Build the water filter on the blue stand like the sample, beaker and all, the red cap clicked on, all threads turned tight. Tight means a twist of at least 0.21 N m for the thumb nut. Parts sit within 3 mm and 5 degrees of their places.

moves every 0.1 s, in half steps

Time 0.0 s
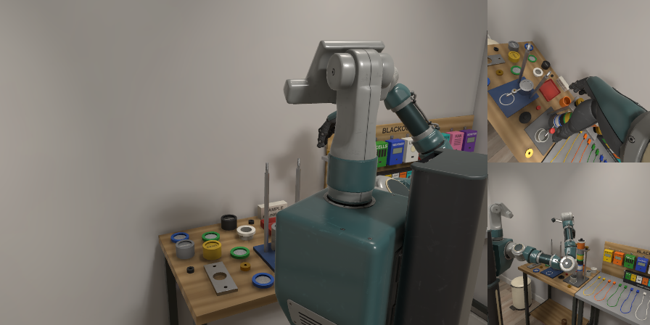C517 R568565507500600501427500569096t515488623i521606624m504606625r487607622l472604602e633580473

R500498497
R500496497
R498490499e502494497
R497482498e502484497
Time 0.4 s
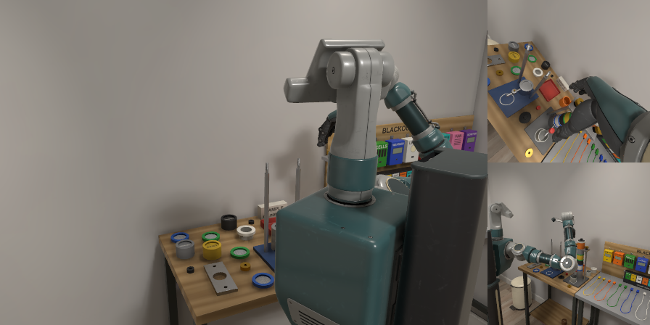C517 R568564508500600501427499569096t515488623i521606624m504606625r487607622l472604602e633580473

R498472496e504474495
R500464497e502468497
R500454497e501460498
R498448499e500454500
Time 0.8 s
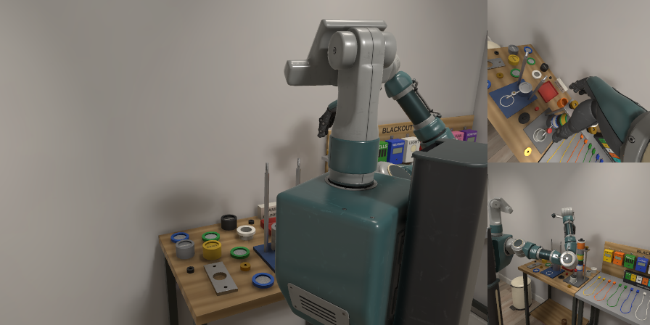C517 R568556507500600501427499569096t515488623i521606624m504606625r487607622l472604602e633573473

R500442497e498450503
R500446497e499454502
R500450497e500456500
R500454497e502456497
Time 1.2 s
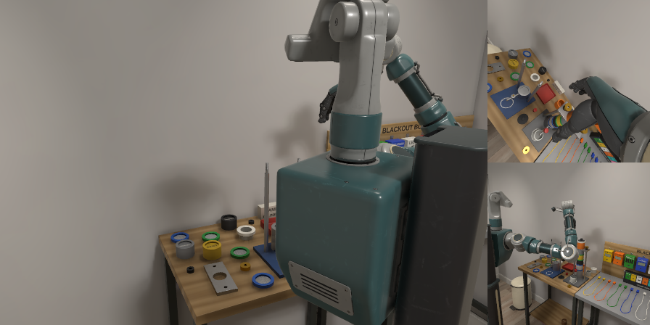C517 R568545508500600501427500569096t515488623i521606624m504606625r487607622l472604602e632563474

R500456497e504458495
R498456496e502460497
R498458496e504460495
R500454497e502458497
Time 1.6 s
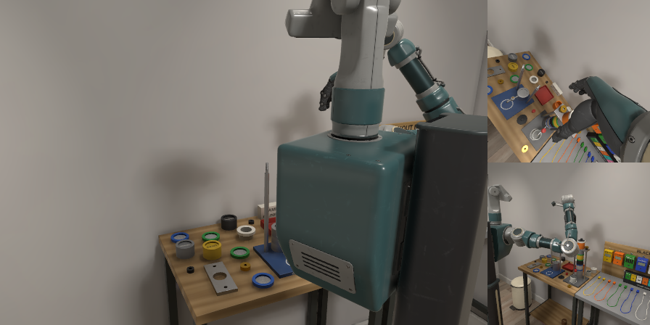C517 R568537507500600501427500569096t515488623i521606624m504606625r487607622l472604602e632554474

R500456497e504458495
R498452499e501456498
R497456498e502458497
R500454497e501458498
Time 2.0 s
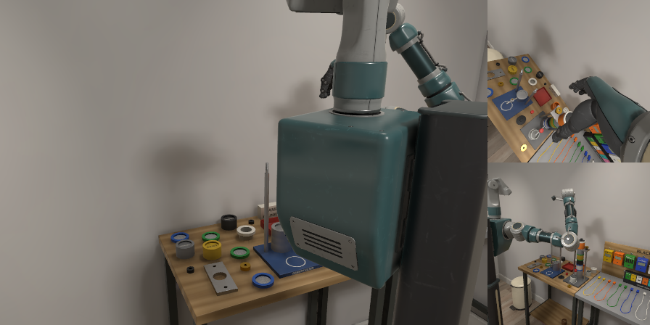C517 R567527508500600501427500569096t515488623i521606624m504606625r487607622l472604602e632545474

R500460497e502462497
R500462497e502466497
R498464496e502466497
R498464496e502468497
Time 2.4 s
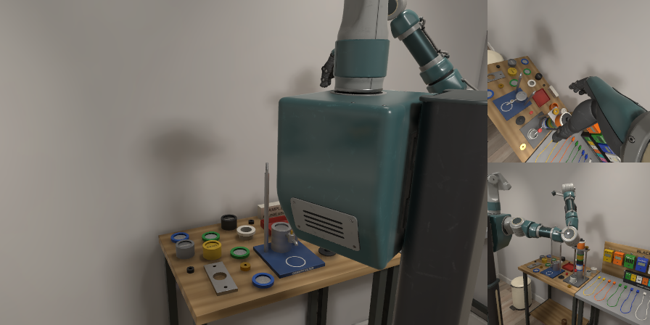C517 R568520507500600501427500569096t515488623i521606624m504606625r487607622l472604602e632537474

R500464497e500466497
R500458497e502462497
R500456497e502460497
R498460496e502462497
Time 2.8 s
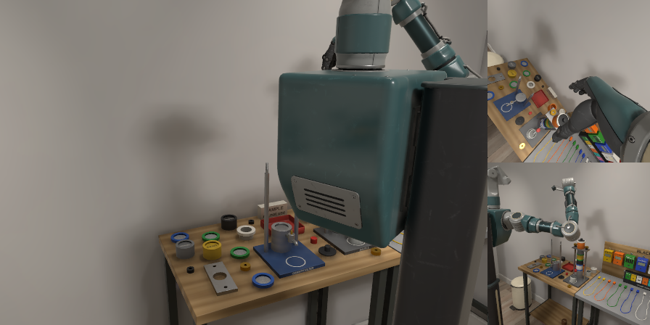C517 R568512507500600501427500569096t515488623i521606624m504606625r487607622l472604602e632529474

R498462496e502466497
R500462497e502466497
R500462497e502466497
R500462497e502466497
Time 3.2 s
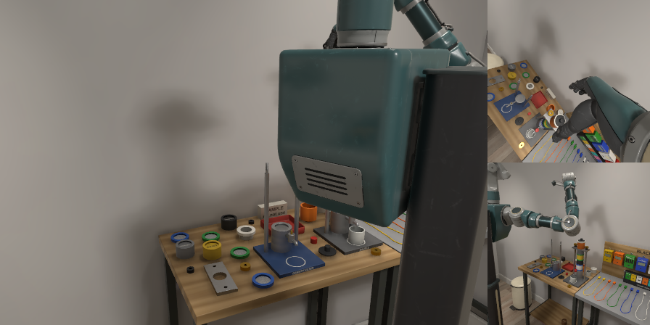C517 R568504507500600501427500569096t515488623i521606624m504606625r487607622l472604602e632521474

R498464496e501464496
R498460496e504462495
R498460499e505462494
R500466497e507464491
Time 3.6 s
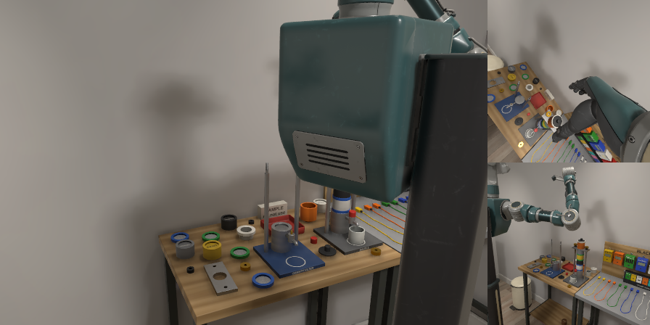C517 R568497508500600501427500569096t515488623i521606624m504606625r487607622l472604602e633513474

R500476497e507476491
R498486496e505488494
hold
hold
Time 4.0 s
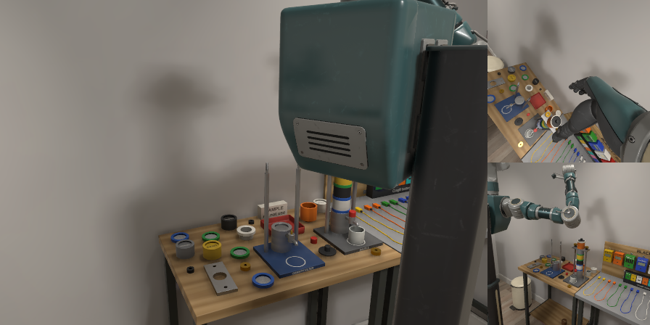C517 R568495507500600501427500569096t515488623i521606624m504606625r487607622l472604602e633510473

hold
R500496497
hold
hold
B498497501
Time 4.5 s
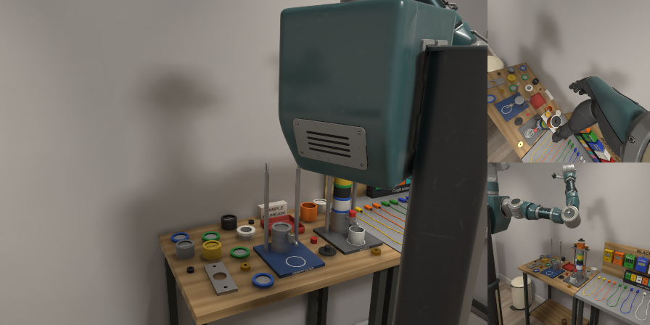C517 R568494508500600501427500569096t515488623i521606624m504606625r487607622l472604602e633510473

B494492504
B489484507
B484477510
B479470512
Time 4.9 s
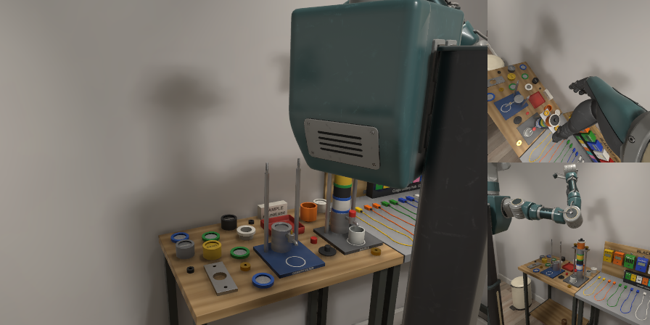C517 R571494509500600501426500567096t515488623i521606624m504606625r487607622l472604602e638510475

B475464515
B472460518
B470456519
B468454520
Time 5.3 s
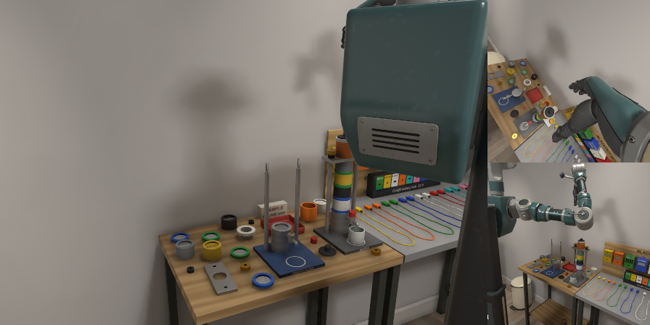C517 R584494514500600501423500564096t515488623i521606624m504606625r487607622l472604602e652510483

B467452521
B467451521
B468452521
B469454520
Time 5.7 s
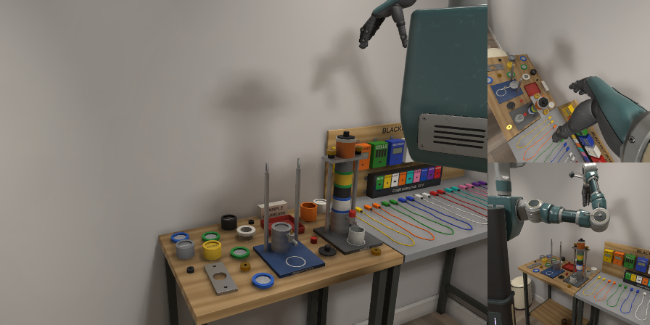C517 R600494521500600501419500559096t515488623i521606624m504606625r487607622l472604602e669510495

B471458519
B474462516
B477467514
B481473512
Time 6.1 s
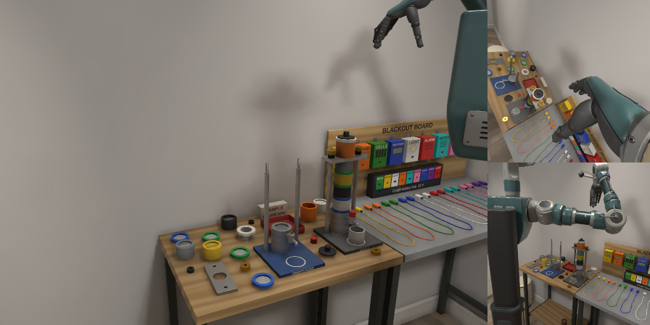C517 R612494528500600501417499555096t515488623i521606624m504606625r487607622l472604602e682509505

B486480509
B491487506
hold
hold
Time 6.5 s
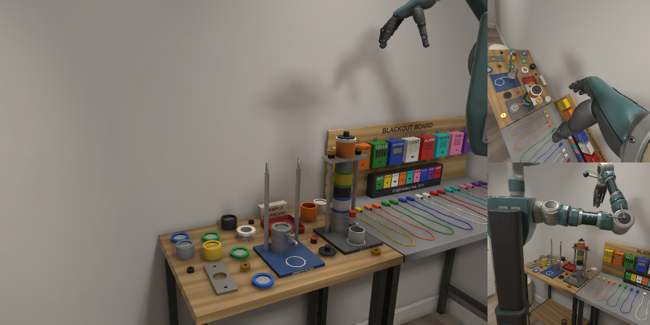C517 R616494530500600501416499554096t515488623i521606624m504606625r487607622l472604602e686509509

hold
B500499500
Ri501500500r500494501l500499500
Ri502500500m501500500r500467498l502482507
